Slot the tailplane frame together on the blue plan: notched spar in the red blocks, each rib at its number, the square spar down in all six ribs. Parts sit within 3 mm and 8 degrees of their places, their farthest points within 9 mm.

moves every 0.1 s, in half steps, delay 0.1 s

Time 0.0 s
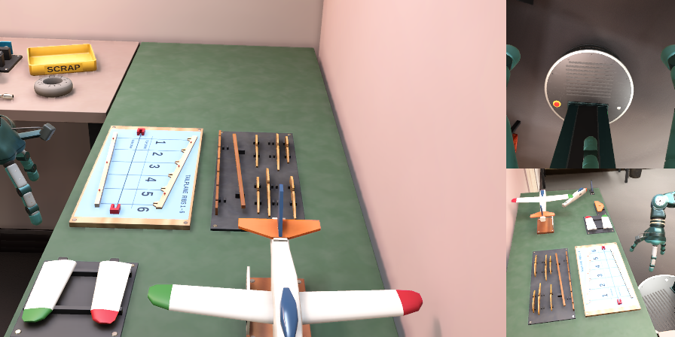C529 R394656490508600505482507402148t500416653i573542653m427542653e326573476

hold
R502498500t500506500i495497500m505497500
R504496500t500512500i490494500m510494500
R512484500500500498500t500511500i490494500m510494500
R523470503497500494500t500509500i491495500m509495500
R537454503497500492500t500506500i491495500m509495500
R547438506497500490500t500505500i491495500m509495500
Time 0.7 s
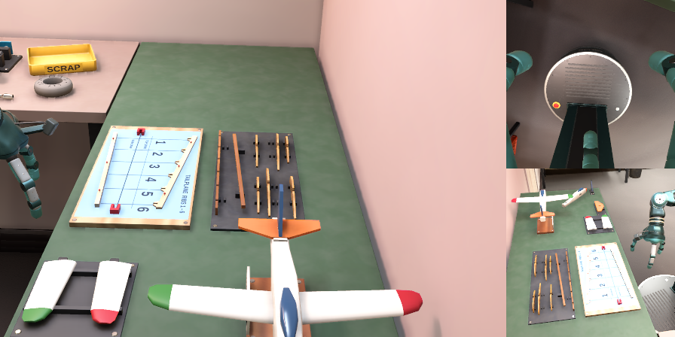C529 R397652490510599505482506402126t500428653i562536653m438536653e326573476

R557426507497502488500t500505500i491495500m509495500
R562422508495502489500t500507500i491495500m509495500
R564420508494502487500t500508500i491495500m510495500
R564420508494502487500t500508500i490494500m510494500
R564418510496502486500t500508500i490494500m510494500
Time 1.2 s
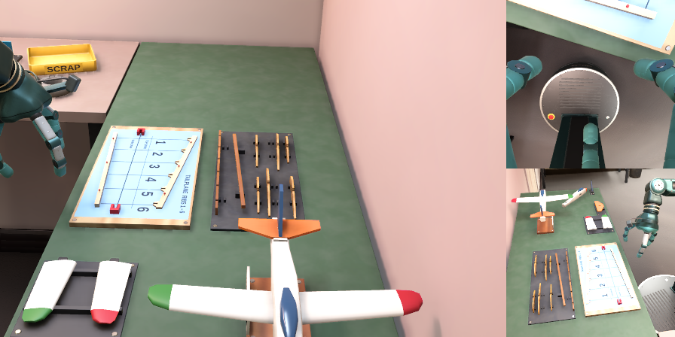C529 R411633492520598500481504402099t500438653i548528653m452528653e331573475

R562418510496502486500t500508500i490494500m510494500
R558420511494502487500t500508500i490494500m510494500
R556424511495504489500t500508500i489494500m511494500
R548432510497504488500t500511500i489494500m511494500
R535446508497502490500t500512500i489493500m511493500
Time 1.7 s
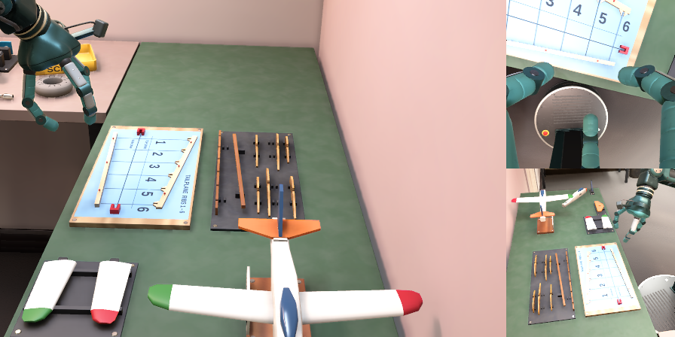C529 R428612494531595495479502402069t500451653i534520653m466519653e342573475

R523466505497500494500t500512500i489493500m511493500
R512482502t500513499i488493499m511493499
R506492501t500513499i494497499m506497499
Rt500513500i495497500m505497500
Rt500512500i498499500
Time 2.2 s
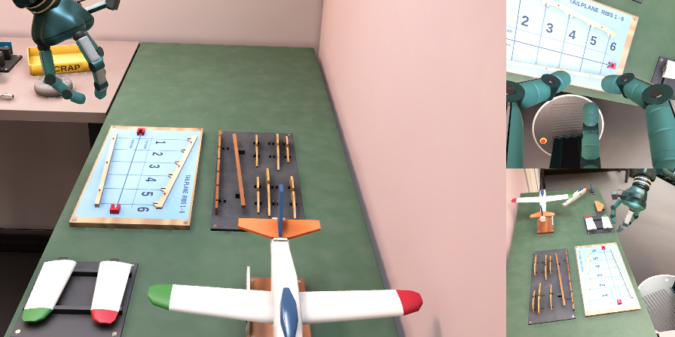C529 R434603496536593493478501402032t500470652i518510652m482511652e348573476

Rt500502499i494497498m506497498
Rt500500499i499499500m501499500
Rt500503499i497498498m503498498 B501500496
Rt500512496i489494494m511494494 B504500485
Rt500519492i480488487m521488487 B508500469
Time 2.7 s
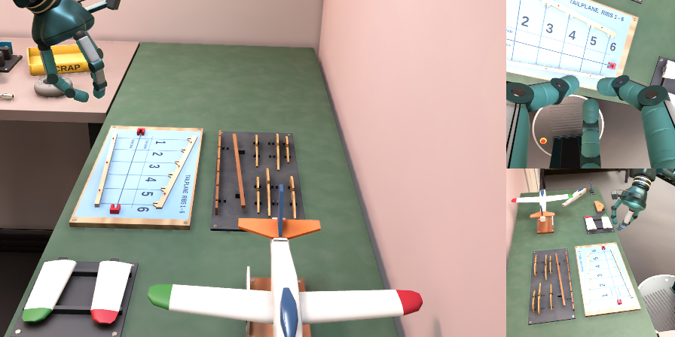C529 R434603495536593493478501402021t500478652i515508652m486508652e348573476

R502500498500502500500t500519491i478487485m522487485 B511500453
Rt500494504i507504504m493504504 B514499441
Rt500490506i511506506m489506506 B517499433
R502500498m489506505 B519499428
B519499426
